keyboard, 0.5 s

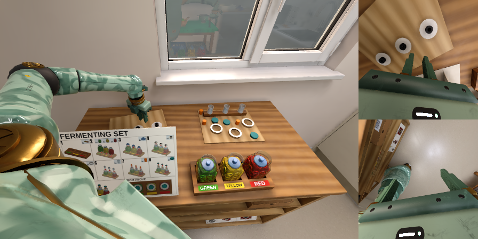R 546 409 -86, 0 100 0, 81 0 -59, 110. L -189 521 525, 3 100 3, 87 -1 -49, 24. Base. Head 36 45. Camera 644, 0 71 71, 100 0 0

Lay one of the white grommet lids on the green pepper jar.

L> a114 f25 s6 k1 q2 j1 x1
